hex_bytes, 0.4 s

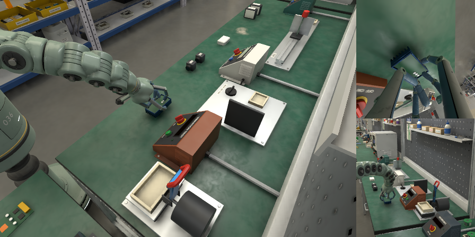R -90 610 643, 35 81 47, 48 -58 66, 41, tips 0 31 120, 32 -10 195, 14 20 191, -14 20 191, -32 -10 195. Camera 655, -1 74 67, 100 1 0

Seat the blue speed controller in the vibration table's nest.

7E676785A8008007FFC5B800800800800800800800800800800800800800800800
